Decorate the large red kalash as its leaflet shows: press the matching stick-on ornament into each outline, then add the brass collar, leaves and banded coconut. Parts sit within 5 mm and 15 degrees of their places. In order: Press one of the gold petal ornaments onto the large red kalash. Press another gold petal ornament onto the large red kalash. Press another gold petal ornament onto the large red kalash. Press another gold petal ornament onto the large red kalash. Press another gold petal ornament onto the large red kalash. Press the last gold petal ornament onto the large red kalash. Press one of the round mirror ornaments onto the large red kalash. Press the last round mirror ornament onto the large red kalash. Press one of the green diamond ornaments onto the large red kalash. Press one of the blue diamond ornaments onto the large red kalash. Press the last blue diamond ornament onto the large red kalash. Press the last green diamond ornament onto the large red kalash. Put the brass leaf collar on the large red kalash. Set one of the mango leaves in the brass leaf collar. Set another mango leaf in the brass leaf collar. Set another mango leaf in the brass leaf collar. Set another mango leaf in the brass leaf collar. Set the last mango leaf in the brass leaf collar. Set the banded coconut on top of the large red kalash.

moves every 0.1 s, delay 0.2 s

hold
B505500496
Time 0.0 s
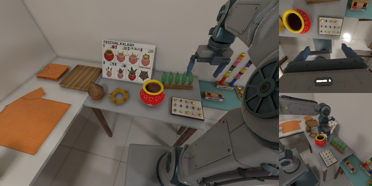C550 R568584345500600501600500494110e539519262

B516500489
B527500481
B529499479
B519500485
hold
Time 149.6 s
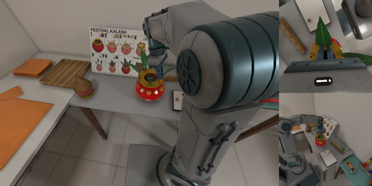C550 R526597355522597488452500412009e525521278

hold
hold
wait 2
R499494501
R497484503
R502478514500494502500
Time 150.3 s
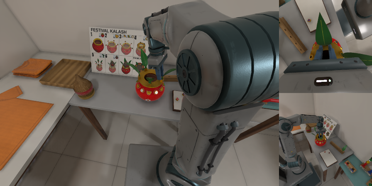C550 R526597355522597488452500412019e525521278

R512480530499485504500
R525490543498474505503
R535501546498464506500
R543509543499458507500
R548514539500456507500
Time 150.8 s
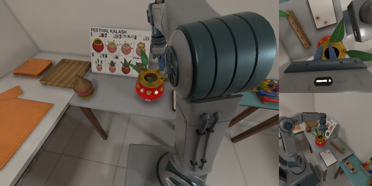C550 R531589368519598491476496403022e521524287

R550518535501455506500e511508526
R552521530502454505500e515507524
R553523525503454504500
R554525520504454502500
R554528516504455501500
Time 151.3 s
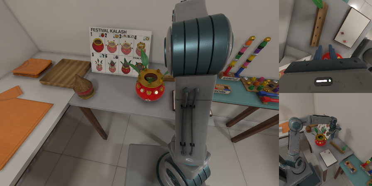C550 R553596385512599502544497410022e525527299

R553530512505455500500
R551534509505456499500
R546537506506459498500
R536538505505468497500
R523533504504481498500
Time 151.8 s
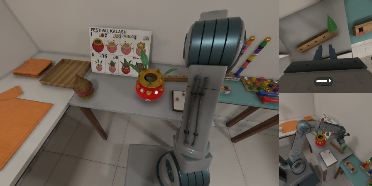C550 R582612393503599516597502474022e542532310

R510523503502491499500
R504511501
hold
hold
R500509503500500500500
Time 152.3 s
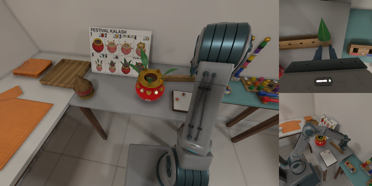C550 R590624395500598521600500499022e547534314

R500519506
R500524506
R500519504
R499511502
R499504501500500500478
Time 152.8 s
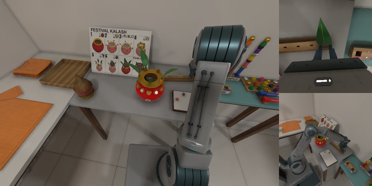C550 R590631396500598521600500499022e547537317

hold
hold
hold
hold
hold
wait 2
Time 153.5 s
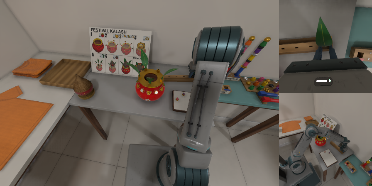C550 R590632397500598521600500499009e548537318

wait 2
R500498500
R500489500
R498477499e493494493
R488464495500504500500
R475457491500508500500
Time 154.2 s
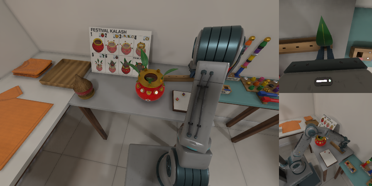C550 R590628397500598521600500499009e547536317

R462457485500514499500
R454460482499518499500
R449464480499520499500
R448466479500521500500
R447468479501521500500
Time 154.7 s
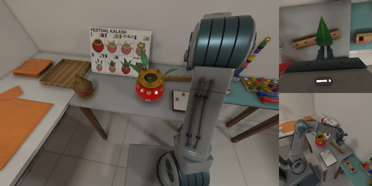C550 R571608389506598520597499475009e535527300

R446469478501521499500
R444472478501520499500
R444474478501520499500
R444477478502520500500
R445482479502519500500
